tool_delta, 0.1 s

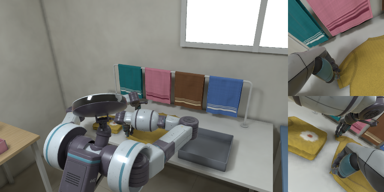R -161 988 1367, -4 100 3, 46 -1 89, 0, tips 22 47 154, 31 66 155, 6 61 154. L -97 982 1627, -4 100 2, -3 2 -100, 0, tips 21 -44 154, 30 -63 155, 7 -60 154. Base. Camera 1816, -2 44 90, 100 4 0

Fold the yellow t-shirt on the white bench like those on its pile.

R495500489500506500500t502528488i498482492m501492495 L508504481502494507501t503471489i498519492m500507496 B500500500
